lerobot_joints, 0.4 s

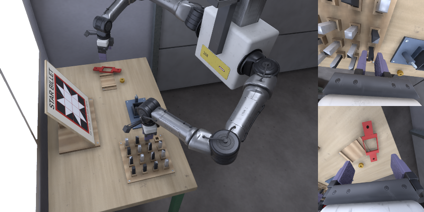R joints 112 72 -125 104 93 -75 67, 465 -452 139, 0 0 -100, -60 -80 0, 94. L joints 75 31 -89 101 77 -86 56, 502 103 73, -1 0 -100, -25 -97 0, 23. Torso joints 341. Camera 862 683 1034, -38 -55 -75, -86 51 7
{"right_j1.pos": 112.1, "right_j2.pos": 72.0, "right_j3.pos": -124.9, "right_j4.pos": 104.5, "right_j5.pos": 93.0, "right_j6.pos": -74.9, "right_j7.pos": 66.9, "right_grip.pos": 100, "left_j1.pos": 75.3, "left_j2.pos": 30.8, "left_j3.pos": -88.6, "left_j4.pos": 101.2, "left_j5.pos": 76.7, "left_j6.pos": -86.5, "left_j7.pos": 56.2, "left_grip.pos": 25, "t1.pos": 340.9}

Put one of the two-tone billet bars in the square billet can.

{"right_j1.pos": 112.1, "right_j2.pos": 72.0, "right_j3.pos": -124.9, "right_j4.pos": 104.5, "right_j5.pos": 93.0, "right_j6.pos": -74.9, "right_j7.pos": 66.9, "right_grip.pos": 100, "left_j1.pos": 75.2, "left_j2.pos": 30.7, "left_j3.pos": -88.7, "left_j4.pos": 101.2, "left_j5.pos": 76.6, "left_j6.pos": -86.4, "left_j7.pos": 56.3, "left_grip.pos": 8, "t1.pos": 340.9}
